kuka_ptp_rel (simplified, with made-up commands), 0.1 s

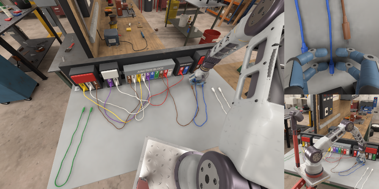R joints 6 56 87 0 37 -99, 877 -65 -3, 2 0 -100, -5 100 0, 16, tips 19 -16 130, 18 16 130, -18 17 130, -18 -16 130. Torso joints 484. Base. Head 16 55. Camera 242 210 594, 55 16 -82, 28 -96 0

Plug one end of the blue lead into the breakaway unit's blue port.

PTP_REL {A1 0.01, A2 0.32, A3 -0.40, A4 0.00, A5 0.09, A6 -0.01}
GRIP(17.2)
